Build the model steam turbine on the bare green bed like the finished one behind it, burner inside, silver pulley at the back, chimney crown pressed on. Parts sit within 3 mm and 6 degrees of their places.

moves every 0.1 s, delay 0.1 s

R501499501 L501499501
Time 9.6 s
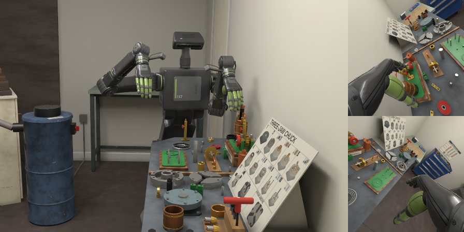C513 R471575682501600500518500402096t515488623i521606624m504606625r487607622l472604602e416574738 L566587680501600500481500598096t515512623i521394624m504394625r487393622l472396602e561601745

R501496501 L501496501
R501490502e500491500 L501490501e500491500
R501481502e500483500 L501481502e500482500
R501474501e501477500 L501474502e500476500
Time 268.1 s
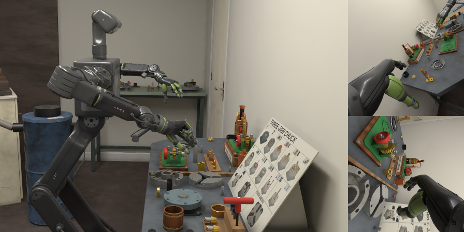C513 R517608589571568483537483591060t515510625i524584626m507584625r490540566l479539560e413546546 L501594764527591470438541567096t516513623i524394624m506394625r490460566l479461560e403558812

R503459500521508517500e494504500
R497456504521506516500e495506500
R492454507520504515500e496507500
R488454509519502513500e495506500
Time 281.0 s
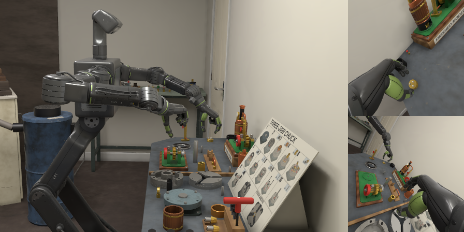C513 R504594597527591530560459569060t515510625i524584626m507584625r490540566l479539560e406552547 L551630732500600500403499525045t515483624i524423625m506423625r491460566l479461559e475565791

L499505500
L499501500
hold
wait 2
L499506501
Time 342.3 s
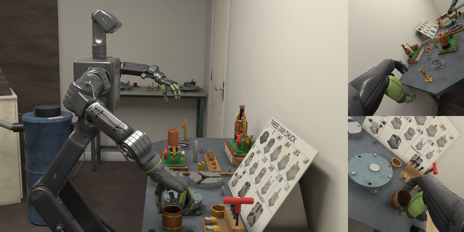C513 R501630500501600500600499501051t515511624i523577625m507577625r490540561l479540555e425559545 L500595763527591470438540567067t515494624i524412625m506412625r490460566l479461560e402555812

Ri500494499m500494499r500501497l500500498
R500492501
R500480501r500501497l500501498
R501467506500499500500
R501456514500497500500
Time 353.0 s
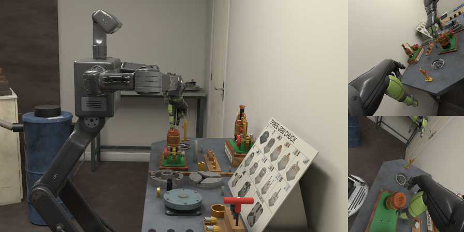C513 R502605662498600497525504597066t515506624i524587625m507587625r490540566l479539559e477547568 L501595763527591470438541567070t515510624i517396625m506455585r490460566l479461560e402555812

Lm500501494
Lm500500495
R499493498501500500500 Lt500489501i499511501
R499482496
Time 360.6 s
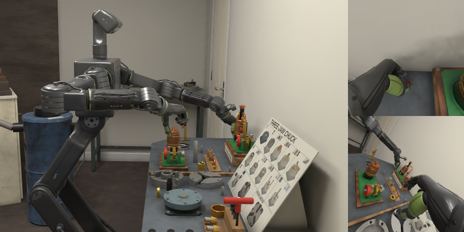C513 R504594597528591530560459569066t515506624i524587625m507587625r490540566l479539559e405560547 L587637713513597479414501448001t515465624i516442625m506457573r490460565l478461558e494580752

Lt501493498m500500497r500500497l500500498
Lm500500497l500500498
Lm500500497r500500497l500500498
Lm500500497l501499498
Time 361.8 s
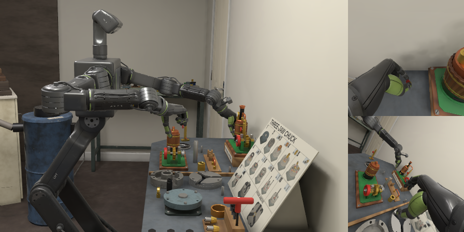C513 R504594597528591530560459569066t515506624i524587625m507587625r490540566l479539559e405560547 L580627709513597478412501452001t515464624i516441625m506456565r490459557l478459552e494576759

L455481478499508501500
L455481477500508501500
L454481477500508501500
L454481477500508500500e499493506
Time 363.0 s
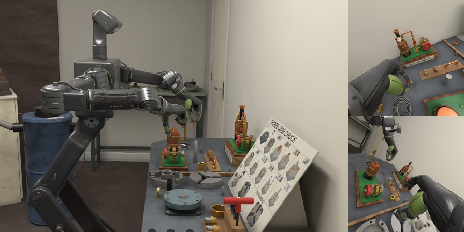C513 R504594597528591530560459569066t515506624i524587625m507587625r490540566l479539559e405560547 L524603678504597475401500485001t515464624i516441625m506455565r490459557l478458552e494570763

L457483480500508501500
R499498501500500500500 L462485482500507501500t502494498r499499500
L473496487500505500500
L482507492500503500500
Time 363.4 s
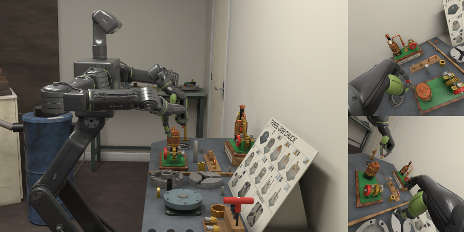C513 R504594597528591530560459569066t515506624i524587625m507587625r490540566l479539559e405560547 L506596669501597474400500496001t515464624i516441625m506455565r490458557l478458552e497567753

L491512497
L497510500
L499505501
hold
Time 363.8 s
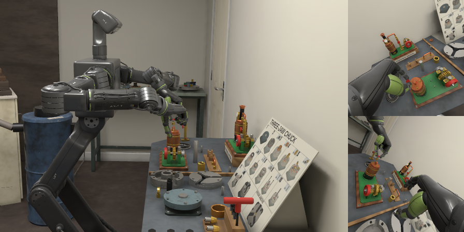C513 R504594597528591530560459569066t515506624i524587625m507587625r490540566l479539559e405560547 L502600666501597474400500498001t516464624i516441625m506455565r490458557l478458552e498569750

hold
hold
hold
L500501502498500501500
L500502502497500502500
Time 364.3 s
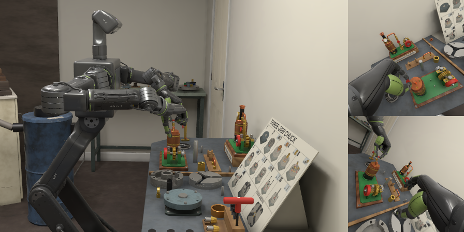C513 R504594597528591530560459569066t515506624i524587625m507587625r490540566l479539559e405560547 L502601666501597474400500498001t516464624i516441625m506455565r490458557l478458552e498570750

L500503502497500502500
L500504501
L500505501499500500500
R499499501 L499505501
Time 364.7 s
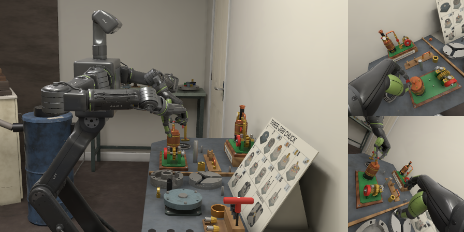C513 R504594597528591530560459569066t515506624i524587625m507587625r490540566l479539559e405560547 L502603666498596471400498498001t516464624i516441625m506455565r490458557l478458552e497572753

hold
hold
hold
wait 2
L499502501500500501500
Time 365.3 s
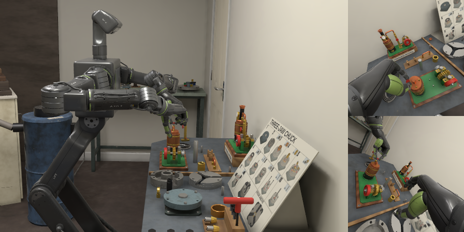C513 R504594597528591530560459569066t515506624i524587625m507587625r490540566l479539559e405560547 L502604667498596471400498498001t516464624i516441625m506455565r490458557l478458552e496573753

L499504501
L499503502500500501500
hold
L499500501t500495499i501506498
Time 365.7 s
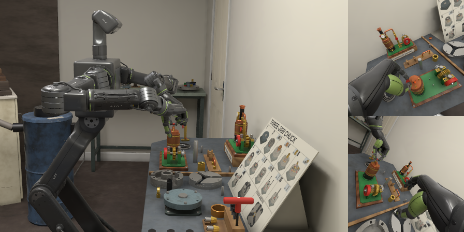C513 R504594597528591530560459569066t515506624i524587625m507587625r490540566l479539559e405560547 L502605667497596471400497499001t516464624i516441625m506455565r490458557l478458552e496574753

hold
hold
hold
Lt500497499i500503499
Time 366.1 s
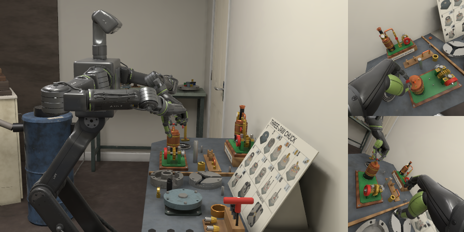C513 R504594597528591530560459569066t515506624i524587625m507587625r490540566l479539559e405560547 L502605667497596471400496498001t516465624i516442625m506455565r490458557l478458552e496574753

L499499501t500500499i500500501
Lt500502500i500498500
Lt500504500i500496500
hold
L499498501t500503500
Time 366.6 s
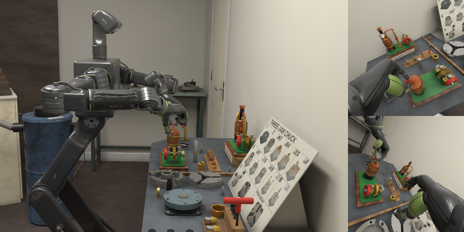C513 R504594597528591530560459569066t515506624i524587625m507587625r490540566l479539559e405560547 L502605667497596471400496498006t516468624i516439625m506455565r490458557l478458552e496574753

L499491501m500501505r500500503l501502503
L499483501i499499500m500500504r500501504l500501503e503488497
L498481501t499501500i499498500m500499505l500502506e503487496
L498483501m500499504e503488497
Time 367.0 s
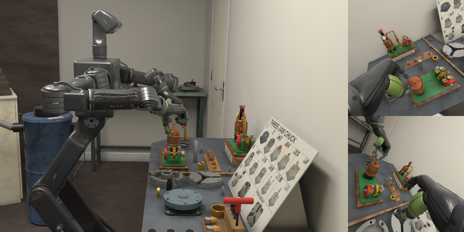C513 R504594597528591530560459569066t515506624i524587625m507587625r490540566l479539559e405560547 L502601667497596471400497498008t516470624i516437625m506456568r490459560l478460554e496572753

L499487501m500500502r500500502l501501504e502492497
L500490501m500500502r500500502
Lm500500502r500500502
Lr500500502
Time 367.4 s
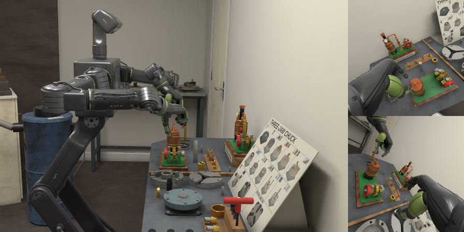C513 R504594597528591530560459569066t515506624i524587625m507587625r490540566l479539559e405560547 L502596666497596471400497498010t515470624i515435625m507455571r490459563l479461559e497568752

Lr500500502
Lm500501501
Lr500501501
Lm500501501r500501501
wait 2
L498490502501503500500t500509500i500491500
L498482502502507499500
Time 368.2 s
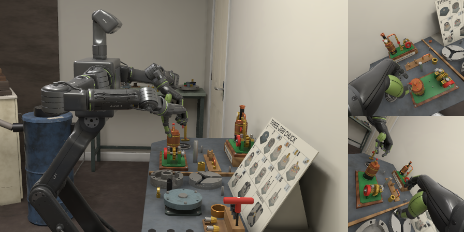C513 R504594597528591530560459569066t515506624i524587625m507587625r490540566l479539559e405560547 L502596666497596471400496498010t515470624i515435625m507457574r490460566l479461559e497568752

L498486502505515497500i500493500
L497495503507523496500
L497500504508527496500
L498501505508528495500
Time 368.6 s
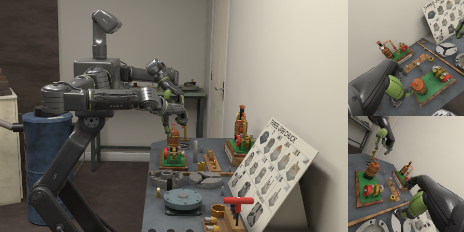C513 R504594597528591530560459569066t515506624i524587625m507587625r490540566l479539559e405560547 L501592667495598478402499519022t515479624i515427625m507457574r490460566l479461559e497564755

L497501504509529495500
L497501504509529495500
L497500504508529494500e497492510
Re499502500 L496500505506530493500
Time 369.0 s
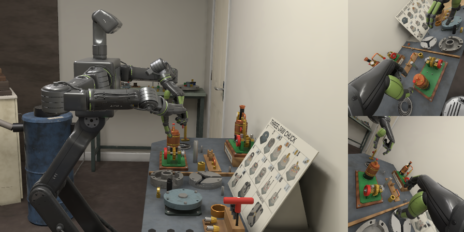C513 R504594597528591530560459569066t515506624i524587625m507587625r490540566l479539559e405560547 L500593669495600494419499558023t515479624i515427625m507457574r490460566l479461559e496562760

L496501505505529492500
L495502505504529491500
L495500506503529490500
L495501506502529490500
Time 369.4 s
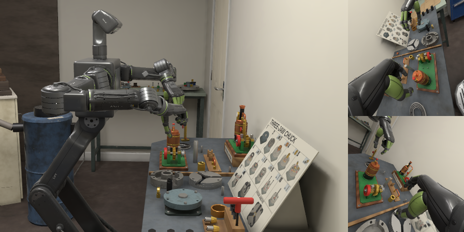C513 R504594597528591530560459569066t515506624i524587625m507587625r490540566l479539559e405561547 L500594671506600503451500587023t515479624i515427625m507457574r490460566l479461559e494561765

L496501506502527491500
L497501505502524492500
L497500504501520493500
L497500504501516495500
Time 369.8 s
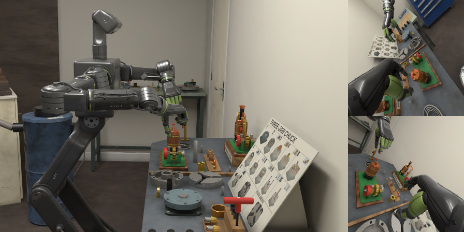C513 R504594597528591530560459569066t515506624i524587625m507587625r490540566l479539559e405561547 L499594673520598502488501599023t515479624i515427625m507457574r490460566l479461559e492562770

L498500503501511496500e499497503
L498500502501507498500
L499499502500504499500
L499499502
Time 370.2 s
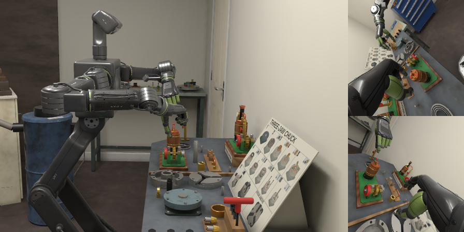C513 R504594597528591530560459569066t515506624i524587625m507587625r490540566l479539559e405561547 L498595674526597499507499600023t515479624i515427625m507457574r490460566l479461559e491562772

hold
hold
hold
B500497500
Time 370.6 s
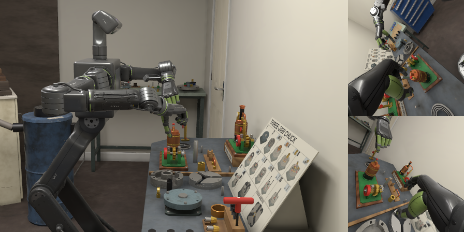C513 R504594597528591530560459569066t515506624i524587625m507587625r490540566l479539559e405561547 L498595674526597498508499600023t515479624i515427625m507457574r490460566l479461559e491562772

B499491500
B498483500
B498477500
B497470500
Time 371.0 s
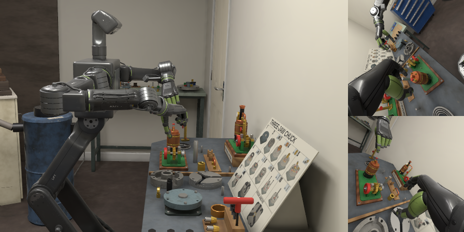C513 R503594593528591530560459569066t515506624i524587625m507587625r490540566l479539559e405561544 L498595670526597498508500600023t515479624i515427625m507457574r490460566l479461559e490562768

B496465500
L499499499 B496459500
B496455500
B495450500
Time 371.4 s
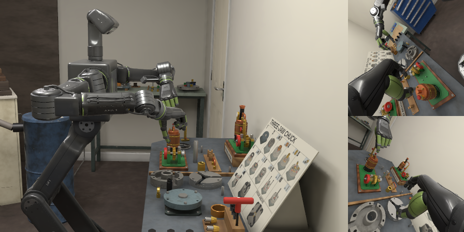C513 R502594576528591530560459569066t515506624i524587625m507587625r490540566l479539559e403561529 L496595653526597498508500600023t515479624i515427625m507457574r490460566l479461559e489562754

B494446500
B494443500
B494441500
B494439500
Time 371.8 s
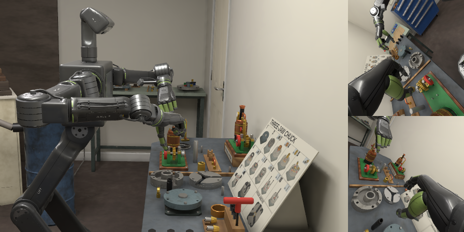C513 R500594553528591530560459569066t515506624i524587625m507587625r490540566l479539559e401561506 L494595630526597499508499600023t515479624i515427625m507457574r490460566l479461559e487562731

B494438500
B494437500
B494439500
B494440500
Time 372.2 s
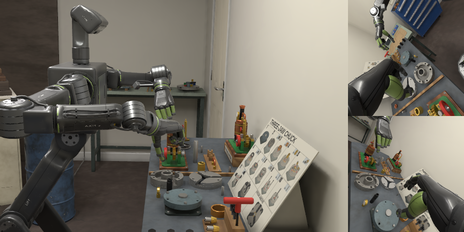C513 R498594526528591530560459569066t515506624i524587625m507587625r490540566l479539559e399561480 L492595603526597499508499600023t515479624i515427625m507457574r490460566l479461559e485562704

B494442500
B494444500
B495447500
B495452500
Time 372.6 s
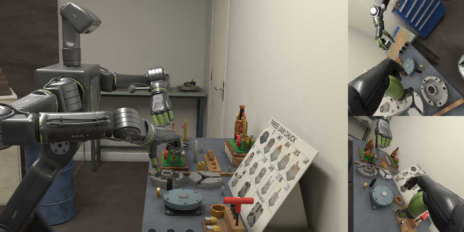C513 R495594501528591530560459569066t515506624i524587625m507587625r490540566l479539559e397561454 L490595578526597499508499600023t515479624i515427625m507457574r490460566l479461559e482562679

B496456500
B496462500
B497468500
B497473500
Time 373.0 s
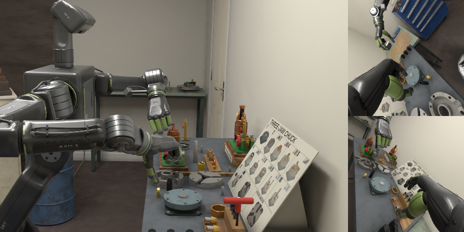C513 R494594483528591531560459569066t515506624i524587625m507587625r490540566l479539559e395561435 L488595560526597499508499600023t515479624i515427625m507457574r490460566l479461559e481562660

B498479500
B498486500
hold
hold
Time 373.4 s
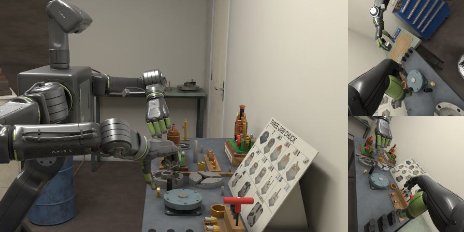C513 R493594475528591531560459569066t515506624i524587625m507587625r490540566l479539559e394561426 L487595552526597499508499600023t515479624i515427625m507457574r490460566l479461559e480562651

hold
hold
hold
hold
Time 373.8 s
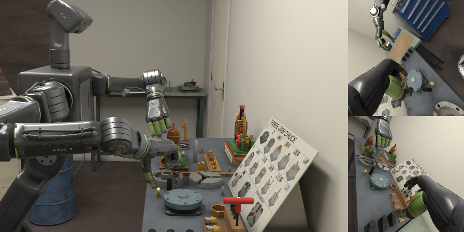C513 R493594476528591530560459569066t515506624i524587625m507587625r490540566l479539559e394561426 L487595553526597498508500600023t515479624i515427625m507457574r490460566l479461559e480562651

hold
hold
hold
L499497502
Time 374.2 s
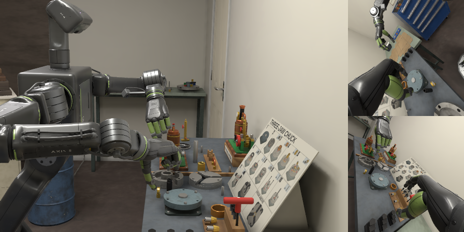C513 R493594475528591530560459569066t515506624i524587625m507587625r490540566l479539559e394561426 L487595552526597499508499600023t515479624i515427625m507457574r490460566l479461559e480562650

R499499501 L499499501
L499515500
L499535500
L499545502
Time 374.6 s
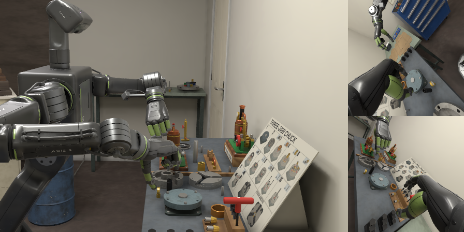C513 R493594475528591530560459569066t515506624i524587625m507587625r490540566l479539559e394561426 L487599552526597499508499600023t515479624i515427625m507457574r490460566l479461559e480563650

L499546502
L499543502
L499538501
L499531501
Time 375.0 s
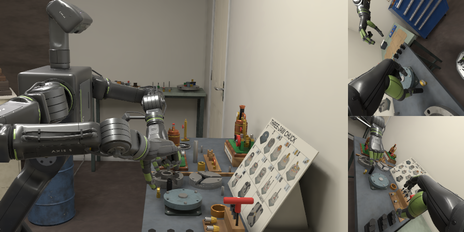C513 R493594475528591530560459569066t515506624i524587625m507587625r490540566l479539559e394561426 L487618552526597499508499600023t515479624i515427625m507457574r490460566l479461559e477575652

L499524501
L499516501
L499510501
hold
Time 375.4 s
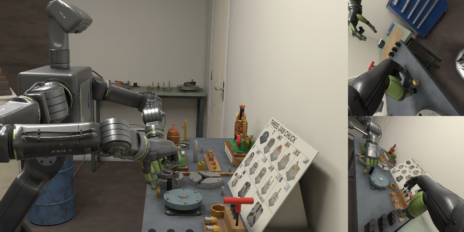C513 R493594475528591530560459569066t515506624i524587625m507587625r490540566l479539559e394561426 L487628552526597499508499600023t515479624i515427625m507457574r490460566l479461559e474582652

hold
hold
L499499501
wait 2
L500507500500499500500
L500514500500499499500
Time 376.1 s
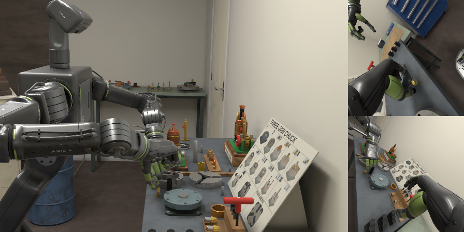C513 R493594475528591530560459569066t515506624i524587625m507587625r490540566l479539559e394561426 L487629552526597498508499600023t515479624i515427625m507457574r490460566l479461559e474582652

L499516501
L499514501
L500511501e499503499
L499507501
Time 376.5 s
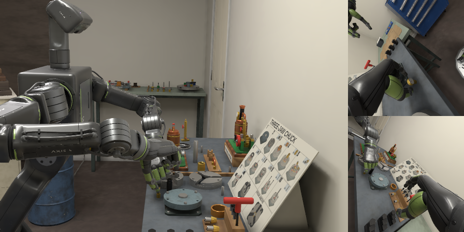C513 R493594475528591530560459569066t515506624i524587625m507587625r490540566l479539559e394561426 L487635552526596499507499600023t515479624i515427625m507457574r490460566l479461559e473586651

L499503501
hold
hold
hold
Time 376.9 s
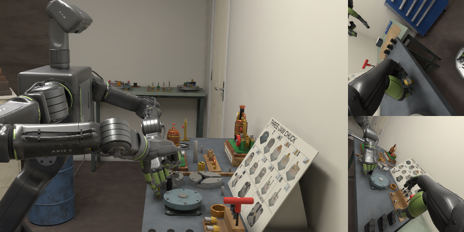C513 R493594475528591530560459569066t515506624i524587625m507587625r490540566l479539559e394561426 L487637552526596499507499600023t515479624i515427625m507457574r490460566l479461559e473587651

hold
Lt500495500i500504500
hold
Li500504500
Lt500497500i500504500
Lt500497500i500504500
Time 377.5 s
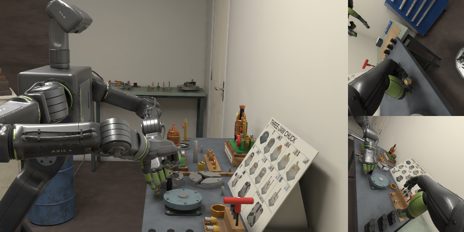C513 R493594475528591530560459569066t515506624i524587625m507587625r490540566l479539559e394561426 L487637552526596499507499600016t515475624i515431625m507457574r490460566l479461559e473587651

Li500504500
Lt500497500i500504500
Lt500497500i500504500
Lt500497500i500502500
